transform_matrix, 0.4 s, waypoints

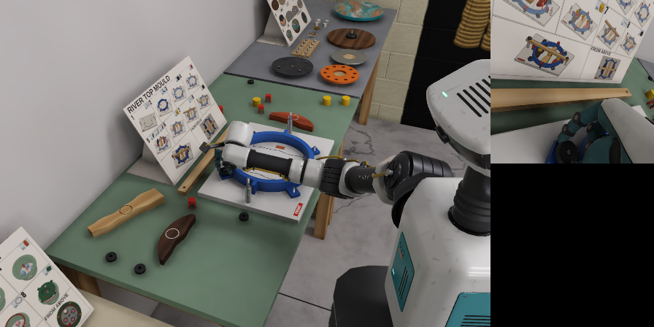R 442 -666 50, 0 0 -100, 43 -90 0, 5, tips 2 33 125, 29 60 126, 6 45 69, -10 41 62, -22 40 56. Base. Camera 303 477 970, 5 -79 -61, -100 -6 -1
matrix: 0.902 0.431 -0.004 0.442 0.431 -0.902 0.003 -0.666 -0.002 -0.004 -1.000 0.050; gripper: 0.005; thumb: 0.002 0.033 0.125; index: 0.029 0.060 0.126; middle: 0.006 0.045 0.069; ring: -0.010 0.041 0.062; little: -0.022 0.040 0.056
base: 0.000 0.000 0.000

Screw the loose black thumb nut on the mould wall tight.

matrix: 0.903 0.430 -0.005 0.442 0.430 -0.903 0.004 -0.666 -0.003 -0.006 -1.000 0.050; gripper: 0.000; thumb: 0.017 0.041 0.122; index: 0.020 0.052 0.122; middle: 0.006 0.045 0.068; ring: -0.010 0.041 0.061; little: -0.021 0.040 0.056
